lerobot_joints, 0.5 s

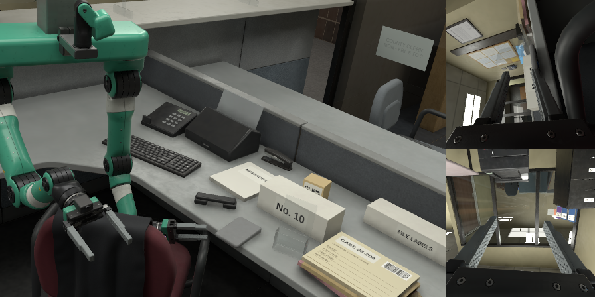R joints -10 42 90 -1 -51 7, 654 -88 366, 97 16 -16, -14 98 12, 80. L joints 1 -9 56 57 70 39, 279 397 26, 58 80 15, -8 24 -97, 37. Torso joints 202. Base. Camera 1569 -453 1111, -74 51 -44, 51 85 12
{"right_j1.pos": -9.8, "right_j2.pos": 41.7, "right_j3.pos": 90.1, "right_j4.pos": -0.6, "right_j5.pos": -50.9, "right_j6.pos": 7.4, "right_grip.pos": 100, "left_j1.pos": 0.8, "left_j2.pos": -8.5, "left_j3.pos": 56.1, "left_j4.pos": 57.5, "left_j5.pos": 70.4, "left_j6.pos": 39.2, "left_grip.pos": 47, "t1.pos": 202.1, "forward.pos": 0.0, "left.pos": 0.0, "turn_left.pos": 0.0}

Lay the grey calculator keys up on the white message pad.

{"right_j1.pos": -9.8, "right_j2.pos": 41.6, "right_j3.pos": 90.1, "right_j4.pos": -0.5, "right_j5.pos": -50.9, "right_j6.pos": 7.4, "right_grip.pos": 100, "left_j1.pos": -2.9, "left_j2.pos": -0.3, "left_j3.pos": 50.8, "left_j4.pos": 78.0, "left_j5.pos": 78.0, "left_j6.pos": 39.8, "left_grip.pos": 47, "t1.pos": 202.1, "forward.pos": 0.0, "left.pos": 0.1, "turn_left.pos": 0.0}
